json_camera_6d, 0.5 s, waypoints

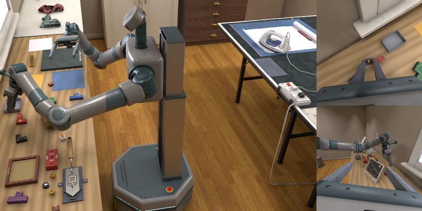R -556 -288 1997, -5 75 -66, -99 4 12, 128. L -792 10 1849, -39 70 60, 20 -57 80, 27. Base. Camera 2016, 1 -81 -58
{"right": {"position": [-0.556, -0.288, 1.997], "rotation": [-0.120, -0.660, -0.742, -0.991, 0.042, 0.123], "gripper": 0.128}, "left": {"position": [-0.792, 0.010, 1.849], "rotation": [-0.899, -0.431, -0.082, 0.200, -0.569, 0.797], "gripper": 0.027}, "base": [0.000, 0.000, 0.000]}

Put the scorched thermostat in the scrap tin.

{"right": {"position": [-0.556, -0.288, 1.998], "rotation": [-0.119, -0.660, -0.741, -0.992, 0.041, 0.122], "gripper": 0.128}, "left": {"position": [-0.868, -0.044, 1.997], "rotation": [-0.883, -0.468, -0.038, 0.265, -0.562, 0.784], "gripper": 0.022}, "base": [0.000, 0.000, 0.000]}
